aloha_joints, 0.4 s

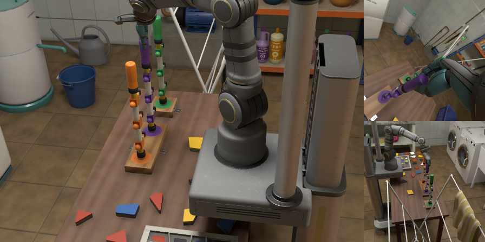R joints 43 0 12 107 -32 50 60, 389 -273 367, 0 0 -100, 26 -97 0, 21, tips 13 23 104, 20 57 105, 5 56 105. Torso joints 588. Base. Camera -20 1079 1069, 18 -79 -58, -98 -19 -4
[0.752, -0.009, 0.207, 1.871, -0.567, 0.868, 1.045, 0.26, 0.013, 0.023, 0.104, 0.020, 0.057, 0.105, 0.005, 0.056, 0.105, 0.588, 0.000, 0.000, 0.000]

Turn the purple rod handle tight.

[0.605, 0.355, 0.202, 1.423, -0.679, 1.592, 1.946, 0.08, 0.017, 0.053, 0.091, 0.018, 0.039, 0.099, 0.005, 0.042, 0.099, 0.589, 0.000, 0.000, 0.000]
